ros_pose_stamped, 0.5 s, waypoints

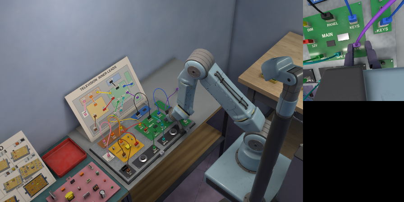R 535 81 54, 62 1 -78, 1 -100 0, 25. Base. Camera -267 877 1343, 53 -46 -71, -71 -70 -7
pose: {position: {x: 0.5350, y: 0.0808, z: 0.0536}, orientation: {x: -0.944, y: -0.005, z: -0.329, w: 0.002}}
gripper: {position: 0.0253}
base: {forward: 0.0000, left: 0.0000, turn_left: 0.000}

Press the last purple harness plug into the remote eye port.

pose: {position: {x: 0.5072, y: 0.0817, z: 0.0928}, orientation: {x: -0.958, y: -0.059, z: -0.279, w: 0.019}}
